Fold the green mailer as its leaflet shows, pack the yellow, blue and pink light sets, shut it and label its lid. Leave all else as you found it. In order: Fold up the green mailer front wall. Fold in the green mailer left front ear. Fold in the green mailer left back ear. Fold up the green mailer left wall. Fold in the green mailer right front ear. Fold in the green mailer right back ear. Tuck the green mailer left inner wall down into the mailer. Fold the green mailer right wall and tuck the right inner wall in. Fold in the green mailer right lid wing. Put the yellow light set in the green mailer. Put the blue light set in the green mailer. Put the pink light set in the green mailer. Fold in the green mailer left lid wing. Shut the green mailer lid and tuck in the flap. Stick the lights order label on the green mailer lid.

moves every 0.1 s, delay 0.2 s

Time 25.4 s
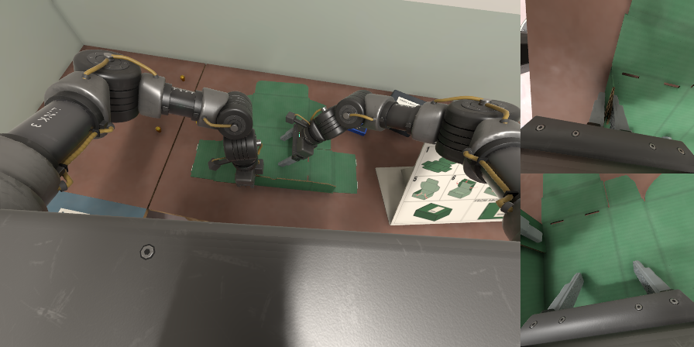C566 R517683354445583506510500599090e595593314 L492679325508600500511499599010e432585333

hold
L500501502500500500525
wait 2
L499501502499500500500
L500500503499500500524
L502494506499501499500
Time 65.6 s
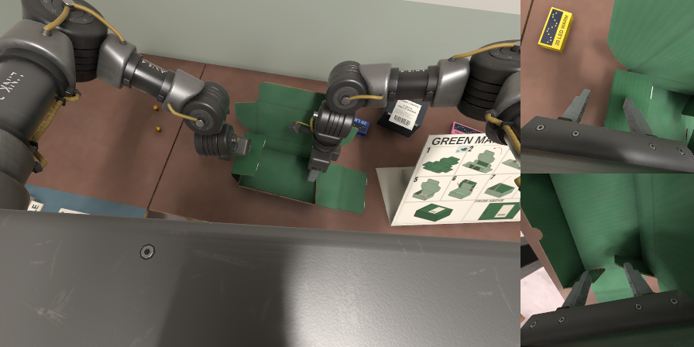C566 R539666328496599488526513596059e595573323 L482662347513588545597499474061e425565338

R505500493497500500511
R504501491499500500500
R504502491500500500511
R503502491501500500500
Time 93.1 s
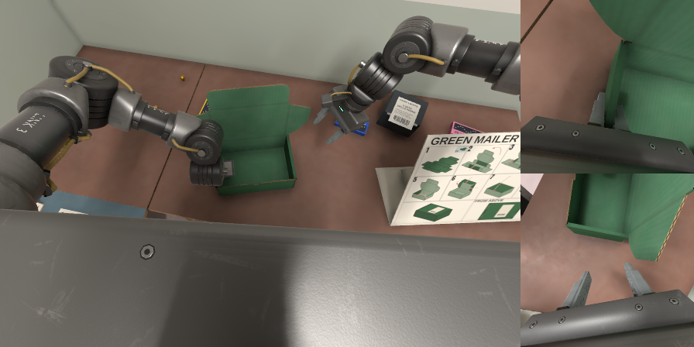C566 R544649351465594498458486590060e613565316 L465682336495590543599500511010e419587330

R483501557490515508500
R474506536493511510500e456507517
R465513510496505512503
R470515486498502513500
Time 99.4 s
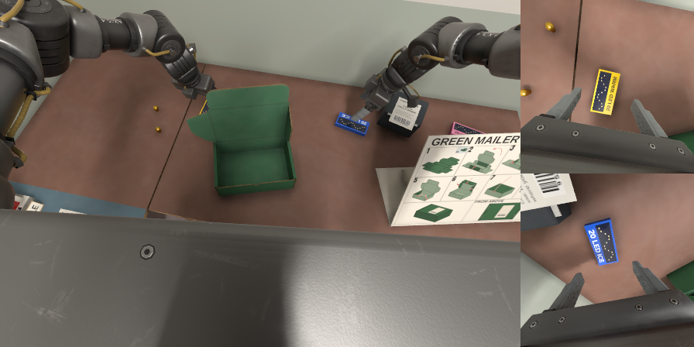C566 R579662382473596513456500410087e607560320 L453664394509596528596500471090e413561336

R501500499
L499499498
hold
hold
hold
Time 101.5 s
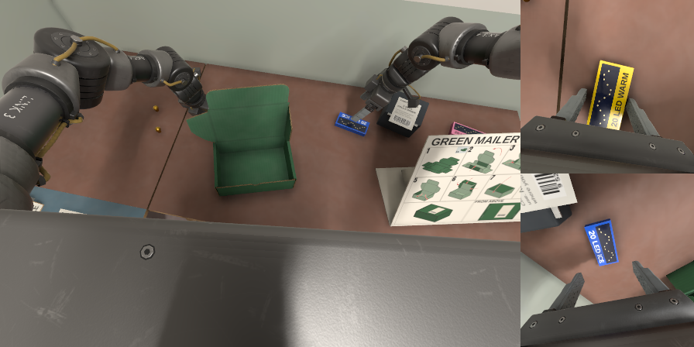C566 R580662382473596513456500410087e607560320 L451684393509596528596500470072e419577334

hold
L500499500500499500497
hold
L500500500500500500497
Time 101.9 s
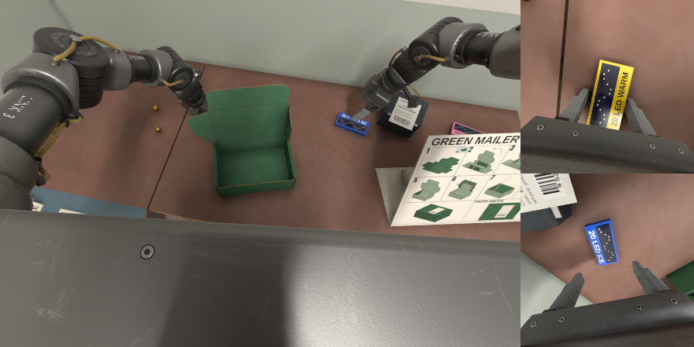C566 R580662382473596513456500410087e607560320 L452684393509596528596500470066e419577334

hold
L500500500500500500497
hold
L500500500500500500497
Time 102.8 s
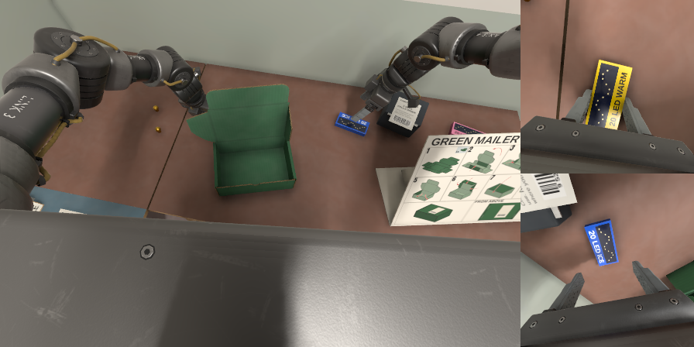C566 R580662382473596513456500410087e607560320 L452684393508596528596500471054e420577334

L497473497
L485464487500498500500
R500499499 L472466473500497500500
L461471463500495500500e443470488
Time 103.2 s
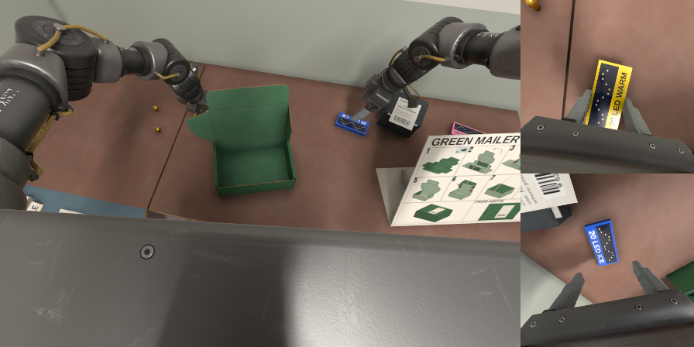C566 R580663381473596513456500410087e607560320 L451677392508596528596500471054e416573334

L456478457500494500500e443475482
L459482452499494500500
L465483449499494500500
L475484443499493500500
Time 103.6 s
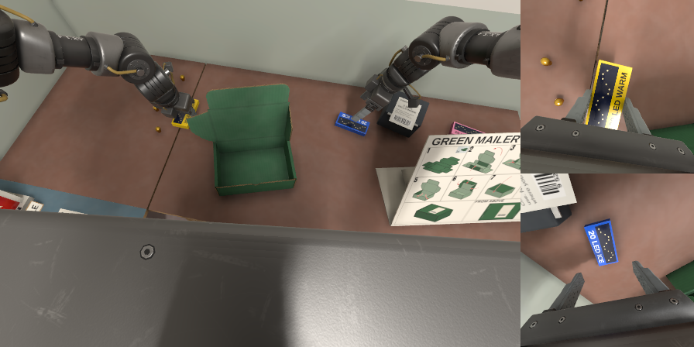C566 R580662381473596513456500410087e607560320 L435666377506595529598501478054e395561330

L484486440500493500500
L495488436500493500500e480494484
L505490437499492500500e493497494
L518491440499492500500e511500508
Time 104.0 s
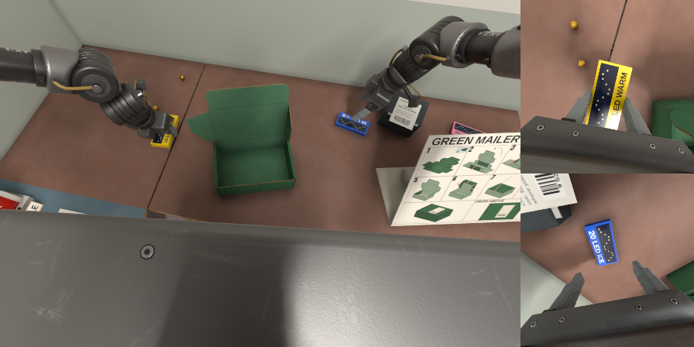C566 R580662381473596513456500410087e607560320 L426659354503595530599500488054e377556320

L529493446499492500500e533503523
L543494459500492500500
L555495472500492501500
L563497486499493501500
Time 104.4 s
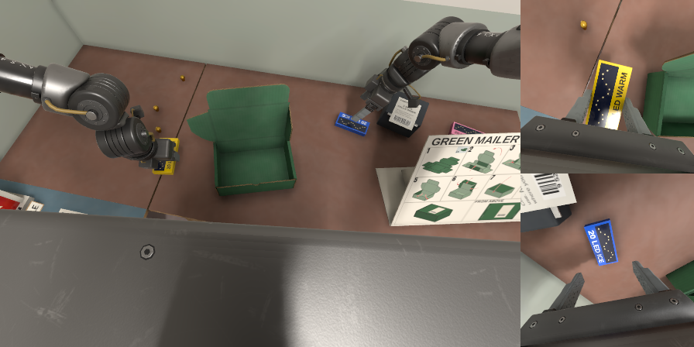C566 R580662382473596513456500410087e608560320 L434656331501595530600500499054e380555322

L566499495499494501500
L565501501500495500500e586498518
L564503506500497500500
L562505513500498500500
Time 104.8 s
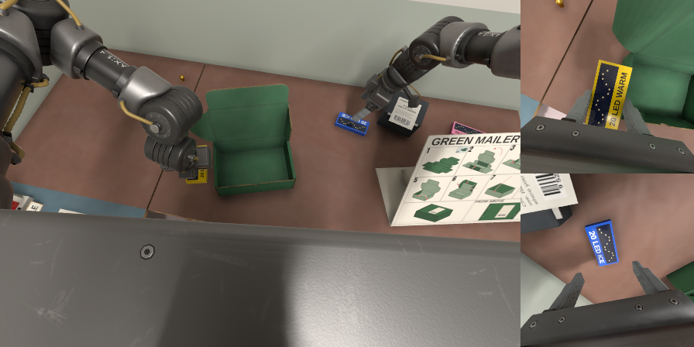C566 R579662381473596513456500410087e607560320 L459655326497596529600500508054e415557337

L559508518
L554515520
L545524519
L527534513
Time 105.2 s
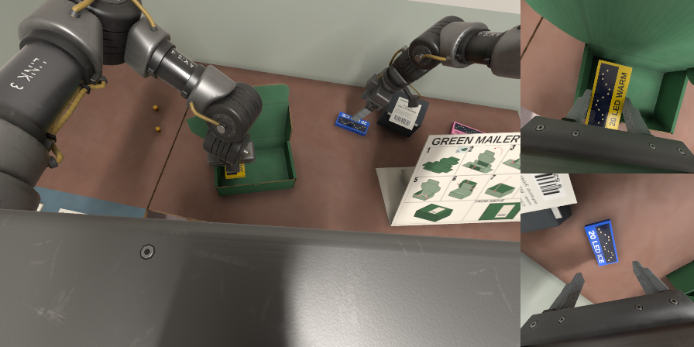C566 R580662381473596513456500410087e607560320 L484657332496596529599501511054e441558339

L510541508e508530492
L500543504e502530492
L498538503e499526493
L498530501e499521494
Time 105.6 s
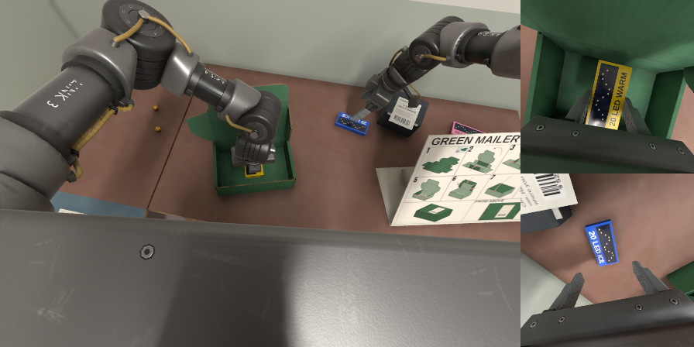C566 R580662381473596513456500410087e607560320 L494672336496596529599501511054e450568336

L498522501500500500517
L499511500
L499504499
hold
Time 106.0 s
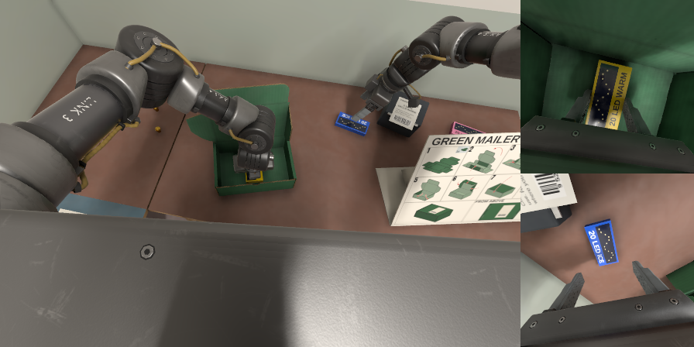C566 R580662381473596513456500410087e607560320 L493683337496596529599501511062e451576333

hold
hold
L500486499
L500470498
L500453497
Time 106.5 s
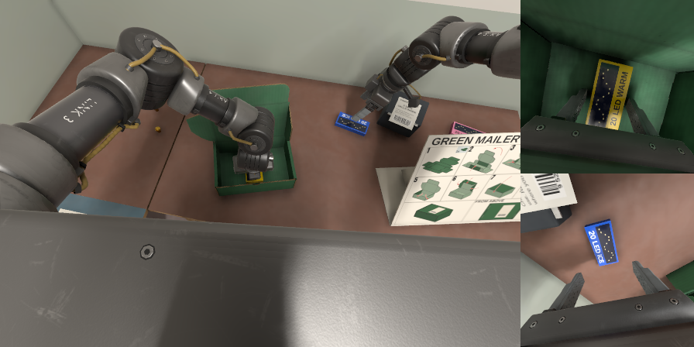C566 R580662381473596513456500410087e607560320 L493683337497596529599500510071e451577333

L498444495500497499497
L488446491497485496500e486461510
R500502500 L477456488493472493500e474464509
R500512500 L468468487490462490497e458473507
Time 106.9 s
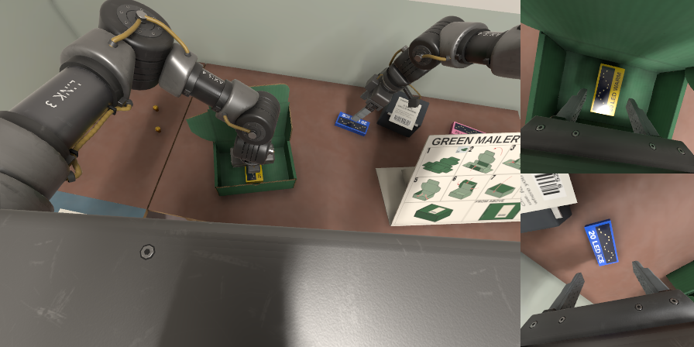C566 R580662381473596513456500410087e607560320 L493666336497596529599500512071e449566337

R500523500500499499497 L465478487488458489500e447486503
R500533499 L464483488488457488497e438492499
R501536500 L464484488488456488500e434494494
R501534499500500500497 L466484487488456488497
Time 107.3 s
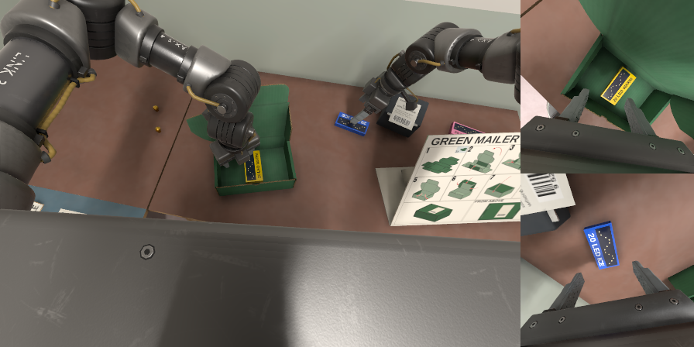C566 R580667382473596512456500410087e605563321 L482652331499599516583492556065e434555340

R501528500 L467484487489457489500
R500520500501500500497 L471486489490463490497
R499511500 L477489492492471492500
R501505500500501500497 L487493495495483495497
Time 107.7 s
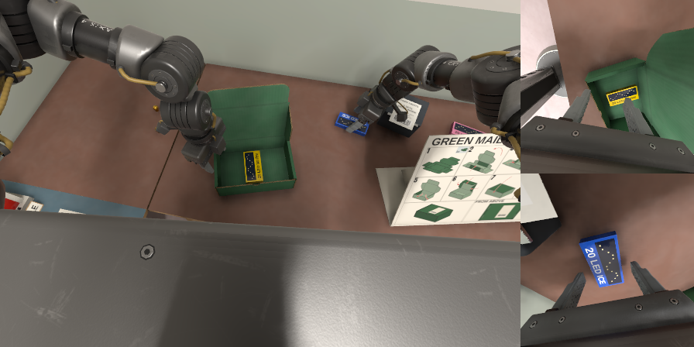C566 R580680381474596512457499410081e598575320 L468645326510599503533494594059e407553336

R501502500
R501501500500500500497 L501499500500499500497
L501500500
R500500500500500500497
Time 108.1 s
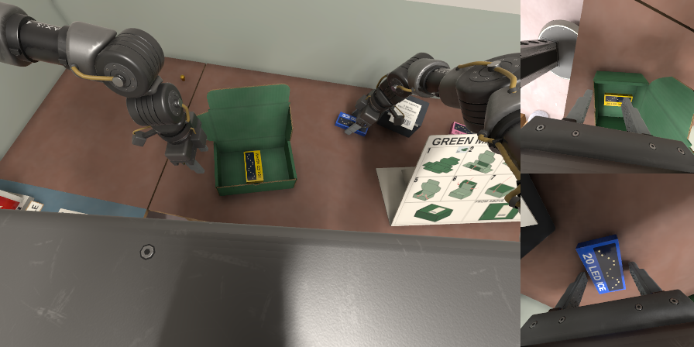C566 R580683381474596512456500410075e596578320 L462642324517598499506500600053e394553331

hold
R499499500500500500497
hold
R501500500500500500497
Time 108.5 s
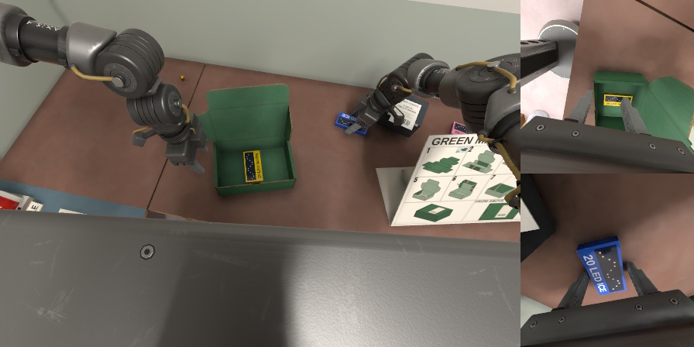C566 R580683381474596512457500410069e596578320 L462642324517599499506500600050e394553330

hold
R500500500500500500497 L500500500
hold
R499500500500500500497
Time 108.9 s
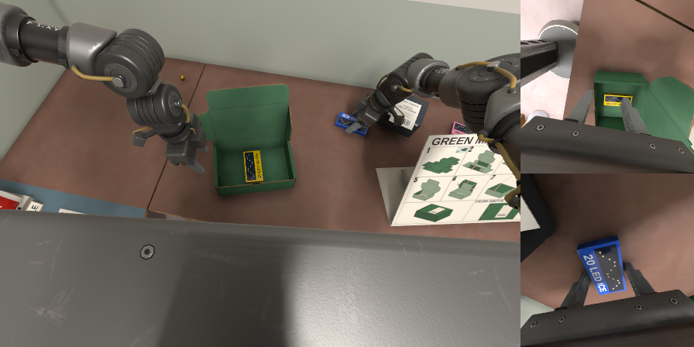C566 R580683381474596512457500410063e596578320 L462642324517599499506500600050e393553330

hold
R500500499500500500497
hold
R500499500500500500497
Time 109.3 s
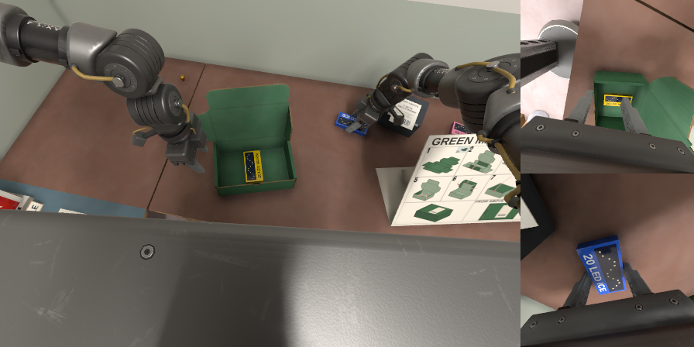C566 R580683381474596512457500410057e596578320 L462642324517599499506500600050e394553331

hold
hold
hold
hold
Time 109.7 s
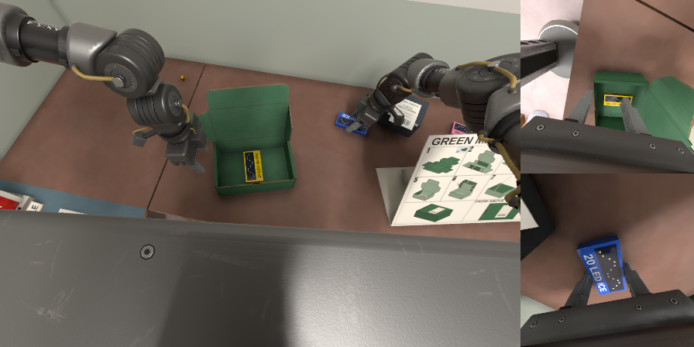C566 R580683381474596512457500410054e596578320 L462642324517599499506500600050e394553330

R500486500
R498473497500501500500
R489464485500505500500e538467493
R477465470500509500500e544471486
R467470460500512500500
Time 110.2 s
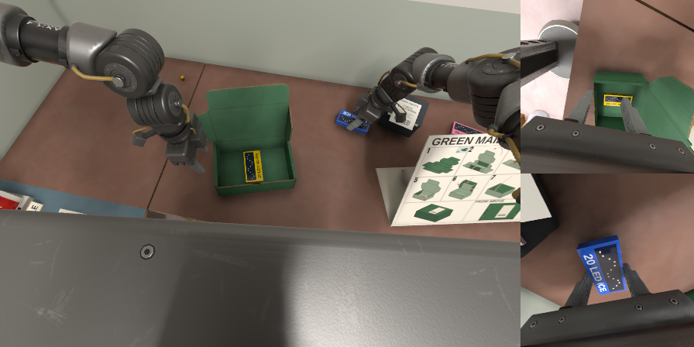C566 R580678381474596513456500410054e600573320 L462642324517599499506500600050e394553330

R461479454500514500500
R459486452500515501500
R458487451500515501500
R459487451499515501500
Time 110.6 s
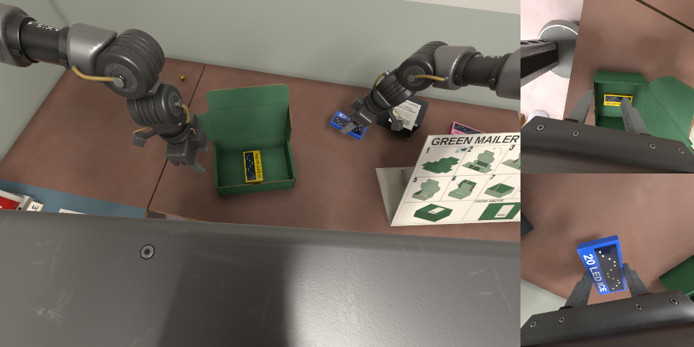C566 R568667367477596517442501418054e615564315 L462642324517599499506499600050e393553331

R459486450499515500500e491501506
R460486451499515500500e482500512
R458486451500515500500e471500518
R457487452500516500500
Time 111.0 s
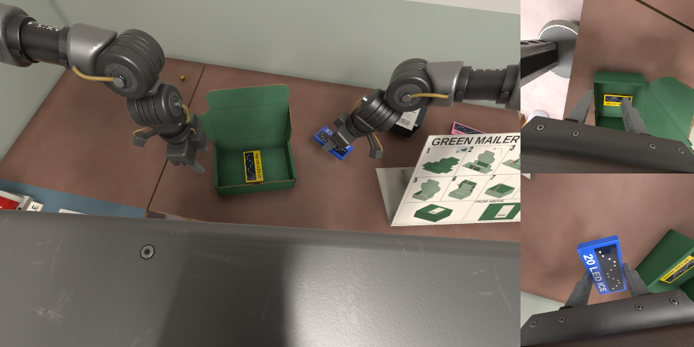C566 R552661347480596522426500433054e616564314 L462642324517599499506500600050e393553331

R456488455499516500500
R450491466499517500500e422496530
R443494481499519500500e409493527
R440500502500519500500e413496517
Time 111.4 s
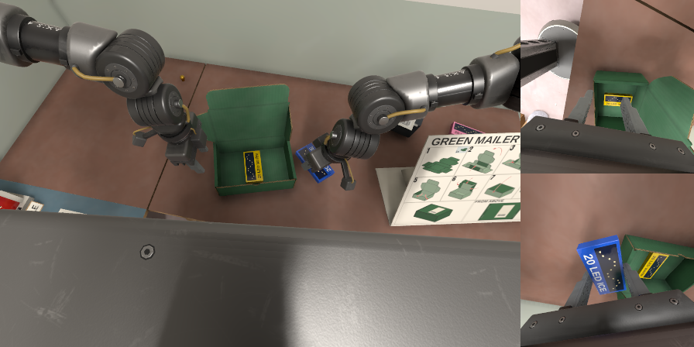C566 R535656328485595526413500450054e601565322 L462642324517599499506500600050e394553331

R440504517500518500500e428501508
R444508527500516500500e438505500
R450513530499514500500
R462525525500511500500
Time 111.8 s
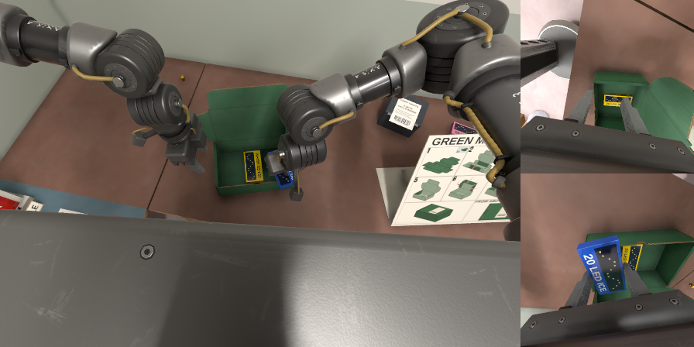C566 R512655327492595529404500473054e568564330 L462642324517599499506499600050e394553331

R477536518500507500500
R490540509e492532490
R498538505
R502532502
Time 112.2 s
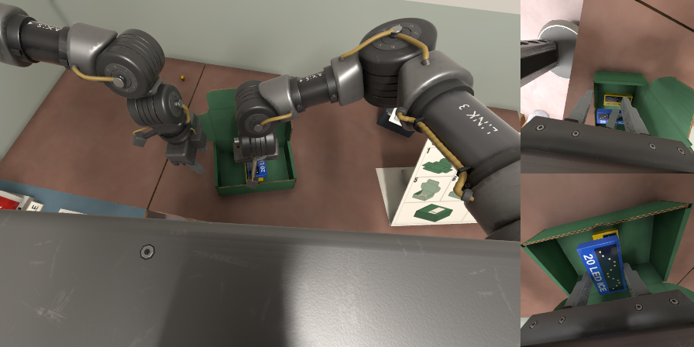C566 R495665336497596529401501489054e551571327 L462642324517599499506499600050e394553331

R502522502501500501517
R501512501
R501504500
hold
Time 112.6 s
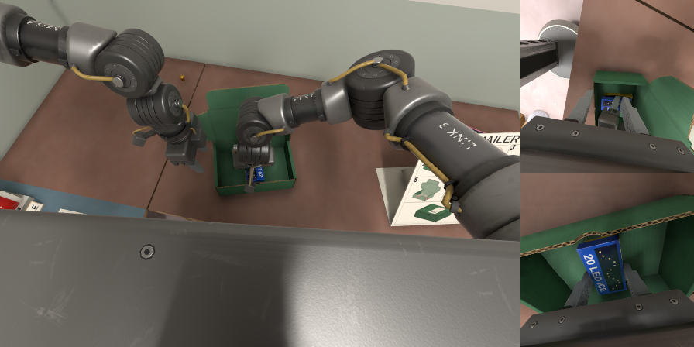C566 R494677338497596529401500489054e549580324 L462642324517599499506499600050e393553330

hold
hold
R500487499
R501472497
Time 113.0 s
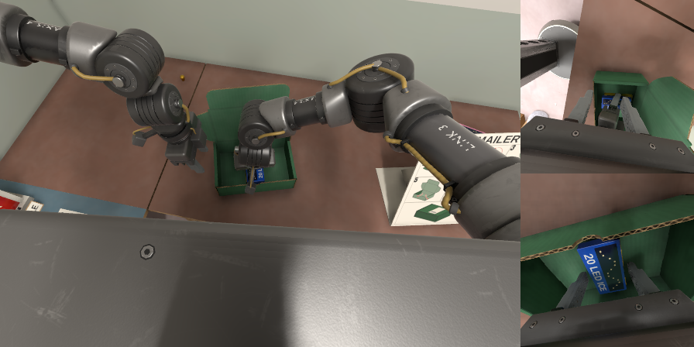C566 R494678338497596529401500489071e550581324 L462642324517599499506499600050e394553331

R502455496500501500500
R507447494499505501497e505459513
R521453490495518504500e512454513
R536466486492532506500e522457511
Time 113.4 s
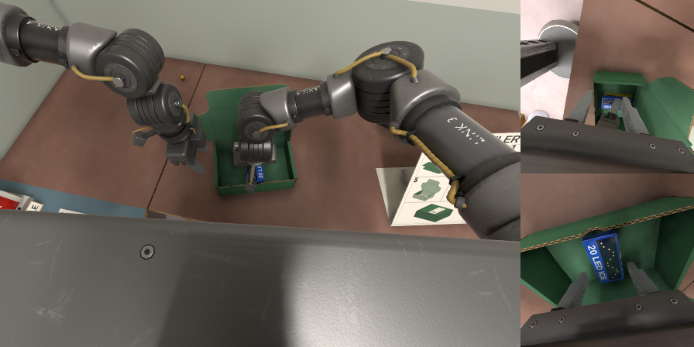C566 R495669337496596529401499490071e551575326 L462642324517599499506500600050e394553330

R545478484490540508496e535467508
R548484484490543509494e544474505
R549487484489544509500e553483501
R547488483489543509496
